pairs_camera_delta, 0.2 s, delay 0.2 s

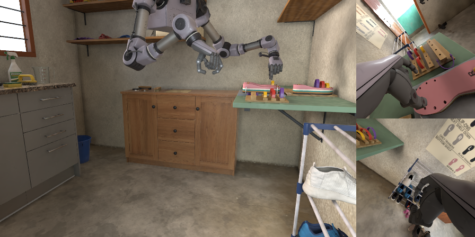R 125 -178 953, 0 98 22, 95 6 -29, 12, tips 15 27 108, 23 65 110, 5 44 74, -11 40 66, -27 38 59. L 599 -263 1502, 0 98 21, 16 -21 96, 45, tips 15 -5 124, 24 -87 126, 5 -43 74, -11 -40 66, -27 -38 59. Base. Camera 1049, 0 -98 -22

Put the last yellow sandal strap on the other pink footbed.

R: rotation rx=+0.1 ry=-0.1 rz=-0.2 grip=+1 thumb thumb_x=+0 thumb_y=+0 thumb_z=+0 index index_x=+0 index_y=+0 index_z=+0 middle middle_x=+0 middle_y=+0 middle_z=+0 ring ring_x=+0 ring_y=+0 ring_z=+0 little little_x=+0 little_y=+0 little_z=+0 | L: position x=-46 y=+20 z=-89 rotation rx=-0.4 ry=+0.2 rz=+0.0 grip=-1 thumb thumb_x=+0 thumb_y=+0 thumb_z=+0 index index_x=+0 index_y=+0 index_z=+0 middle middle_x=+0 middle_y=+0 middle_z=+0 ring ring_x=+0 ring_y=+0 ring_z=+0 little little_x=+0 little_y=+0 little_z=+0 | base forward=+0 left=+0 turn_left=+0.0
